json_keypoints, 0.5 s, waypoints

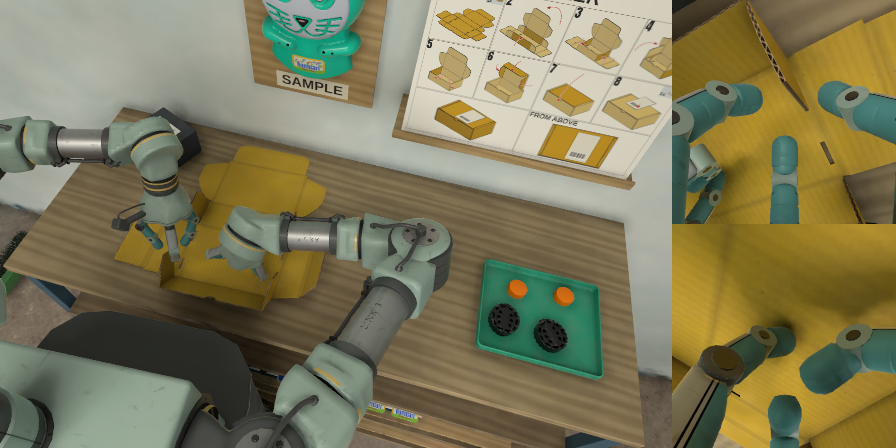R 453 -20 18, 30 26 -92, -95 16 -26, 9, tips 0 0 146, 16 10 108, -16 10 108. L 410 99 77, -27 0 -96, -2 100 0, 37, tips 0 32 146, 22 -11 147, -21 -11 146. Base. Camera 13 -274 884, 54 7 -84, 19 -98 4
{"right": {"points": [417.1, -51.5, 127.9, 466.9, -22.7, 21.6, 439.2, -18.0, 13.9], "thumb": [0.0, -0.2, 146.4], "index": [16.0, 9.6, 107.8], "middle": [-16.1, 9.7, 108.5]}, "left": {"points": [442.2, 100.0, 192.4, 409.5, 128.1, 76.8, 410.5, 70.9, 76.8], "thumb": [0.0, 31.8, 145.6], "index": [21.7, -11.1, 146.5], "middle": [-20.7, -11.3, 146.0]}, "base": [0.0, 0.0, 0.000]}

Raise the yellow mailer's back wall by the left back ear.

{"right": {"points": [416.4, -52.3, 109.5, 466.0, -25.9, 2.0, 432.8, -20.2, -6.3], "thumb": [0.0, -8.3, 151.3], "index": [16.3, 9.8, 108.4], "middle": [-16.6, 9.3, 109.1]}, "left": {"points": [486.3, 103.3, 224.3, 489.6, 137.8, 104.4, 490.8, 69.0, 104.4], "thumb": [0.0, 32.3, 146.7], "index": [28.4, -15.7, 146.3], "middle": [-28.0, -15.9, 146.3]}, "base": [0.2, 0.0, 0.000]}
